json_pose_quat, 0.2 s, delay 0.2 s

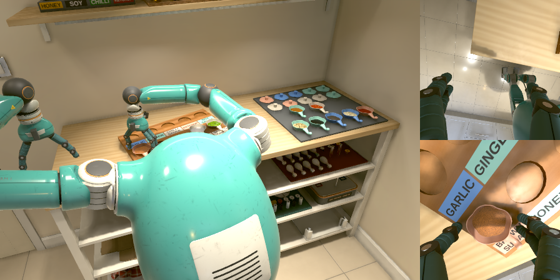R 482 50 902, -3 3 -100, -66 -75 0, 96, tips 0 -58 146, 12 55 147, -12 55 147. L 323 359 1056, 1 0 -100, 0 -100 0, 126, tips 0 75 145, 12 -74 147, -12 -74 147. Base. Camera -532 197 1578, 76 -35 -56, -44 -90 -4
{"right": {"position": [0.482, 0.050, 0.902], "rotation": [0.009, -0.937, 0.350, 0.017], "gripper": 0.096, "thumb": [0.000, -0.058, 0.146], "index": [0.012, 0.055, 0.147], "middle": [-0.012, 0.055, 0.147]}, "left": {"position": [0.323, 0.359, 1.056], "rotation": [0.002, -1.000, -0.001, -0.003], "gripper": 0.126, "thumb": [0.000, 0.075, 0.145], "index": [0.012, -0.074, 0.147], "middle": [-0.012, -0.074, 0.147]}, "base": [0.000, 0.000, 0.000]}

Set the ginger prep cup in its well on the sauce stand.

{"right": {"position": [0.482, 0.049, 0.916], "gripper": 0.099, "thumb": [0.000, -0.059, 0.146], "index": [0.012, 0.057, 0.146], "middle": [-0.012, 0.057, 0.147]}}
